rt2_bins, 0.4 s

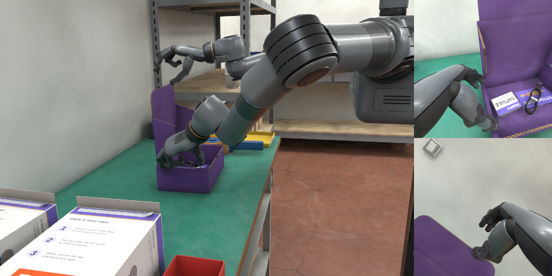R 677 -10 1086, 66 14 -74, 72 16 67, 46, tips 17 16 123, 26 78 125, 6 78 125, -13 40 67. L 573 139 855, 5 -51 -86, -98 -18 5, 80, tips 17 2 123, 28 -95 124, 6 -95 124, -13 -41 66. Base. Camera 208 1071 1199, 29 -92 -27, -96 -29 -3

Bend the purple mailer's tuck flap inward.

0 128 128 128 128 128 128 133 128 128 128 128 128 128 128 128 128 128 128 128 128 128 117 128 128 128 42 128 128 128 128 128 128 128 128 128 128 128 128 128 128 128
